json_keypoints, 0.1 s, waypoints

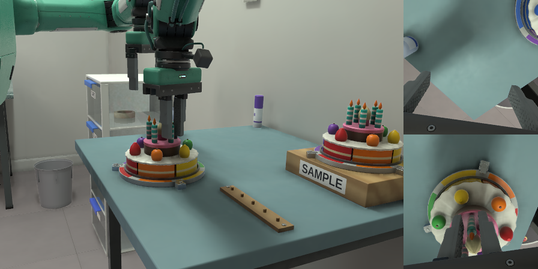R 443 -156 93, 0 0 -100, -88 -47 0, 20. L 443 82 161, 0 0 -100, -71 -70 0, 104. Camera 248 -854 260, 33 91 -23, 94 -34 3
{"right": {"points": [442.9, -155.9, 213.2, 460.6, -146.5, 93.2, 424.9, -165.5, 93.3]}, "left": {"points": [442.3, 81.6, 280.9, 398.7, 37.9, 160.7, 486.9, 125.3, 161.1]}}

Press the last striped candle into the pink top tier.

{"right": {"points": [443.1, -156.9, 225.5, 460.7, -147.4, 105.5, 425.3, -166.9, 105.6]}, "left": {"points": [441.7, 81.0, 281.5, 398.6, 36.6, 161.5, 485.6, 125.1, 161.6]}}
